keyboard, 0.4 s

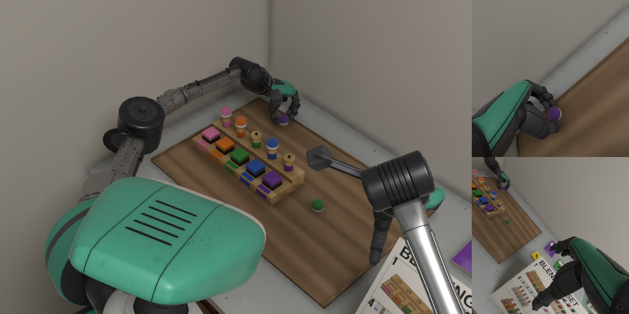R 210 649 542, 1 100 0, 52 0 85, 96, tips 15 -12 123, 21 106 124, 4 106 125, -13 107 122, -28 104 102. L 108 983 1216, 4 100 3, -83 5 -56, 29, tips 15 -25 124, 23 -68 125, 6 -69 125, -10 -41 66, -21 -39 59. Base. Camera 1009, -1 68 73, 100 2 0

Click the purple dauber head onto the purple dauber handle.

L> x21 thumb 2 -24 -9 index -1 12 -4 middle 0 11 -4 ring 0 0 -2 little 1 1 -2
